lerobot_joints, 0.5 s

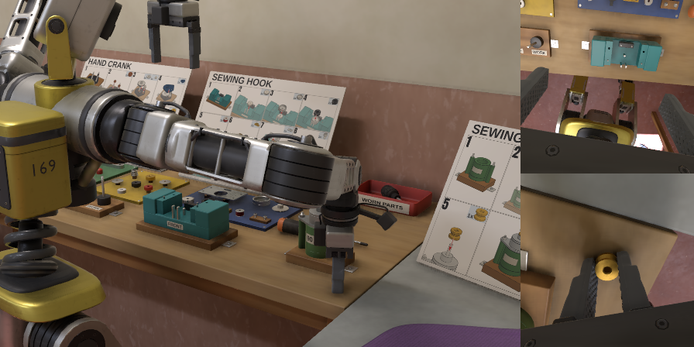R joints 67 93 -85 119 -98 73 81, 310 -411 13, 0 0 -100, -80 -60 0, 21. L joints 142 21 -103 92 -42 96 -112, 346 52 367, 0 0 -100, 0 -100 0, 110. Torso joints 374. Base. Camera -667 -1100 608, 71 64 -31, 67 -74 0
{"right_j1.pos": 67.0, "right_j2.pos": 92.8, "right_j3.pos": -85.3, "right_j4.pos": 118.9, "right_j5.pos": -98.0, "right_j6.pos": 73.3, "right_j7.pos": 80.8, "right_grip.pos": 19, "left_j1.pos": 142.3, "left_j2.pos": 21.2, "left_j3.pos": -103.2, "left_j4.pos": 92.5, "left_j5.pos": -41.6, "left_j6.pos": 96.1, "left_j7.pos": -111.8, "left_grip.pos": 100, "t1.pos": 373.6, "forward.pos": 0.0, "left.pos": 0.0, "turn_left.pos": 0.0}

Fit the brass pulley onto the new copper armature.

{"right_j1.pos": 71.1, "right_j2.pos": 93.1, "right_j3.pos": -78.9, "right_j4.pos": 120.9, "right_j5.pos": -93.0, "right_j6.pos": 82.8, "right_j7.pos": 66.7, "right_grip.pos": 0, "left_j1.pos": 142.3, "left_j2.pos": 21.2, "left_j3.pos": -103.2, "left_j4.pos": 92.4, "left_j5.pos": -41.6, "left_j6.pos": 96.1, "left_j7.pos": -111.8, "left_grip.pos": 100, "t1.pos": 373.7, "forward.pos": 0.0, "left.pos": 0.0, "turn_left.pos": 0.0}
